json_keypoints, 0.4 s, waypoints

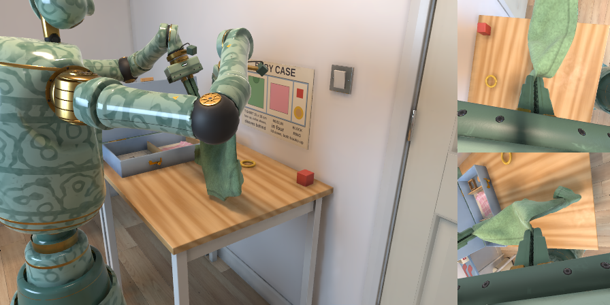R 460 -225 332, 18 46 -87, -5 -88 -47, 3. L 478 -30 328, 21 -39 -90, -97 6 -25, 3. Base. Camera -121 -1056 592, 54 76 -36, 81 -58 0
{"right": {"points": [438.7, -279.5, 436.7, 460.7, -214.5, 337.6, 459.6, -234.6, 326.8]}, "left": {"points": [452.8, 16.7, 435.8, 466.8, -29.4, 325.2, 489.4, -30.8, 331.2]}, "base": [0.0, 0.0, 0.000]}

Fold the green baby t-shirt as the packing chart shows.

{"right": {"points": [438.5, -279.6, 436.8, 460.5, -215.6, 337.2, 459.4, -233.6, 327.5]}, "left": {"points": [452.6, 16.7, 435.9, 468.3, -29.5, 325.8, 487.6, -30.7, 330.9]}, "base": [-0.1, -0.1, 0.000]}
